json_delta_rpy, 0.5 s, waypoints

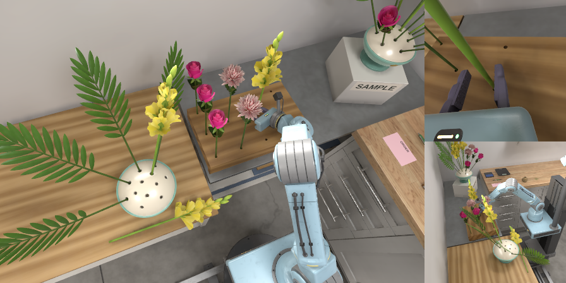R 660 -101 925, 85 30 -43, 32 -95 -4, 41. Base. Camera 269 315 1793, 34 -20 -92, -36 -93 7

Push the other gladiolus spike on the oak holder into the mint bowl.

{"arm": {"position": {"x": 3.8, "y": 8.8, "z": -2.3}, "rotation": {"roll": 0.1, "pitch": 0.4, "yaw": -0.1}, "grip": 0.10}, "base": {"forward": 0.1, "left": 0.1, "turn_left": 0.0}}
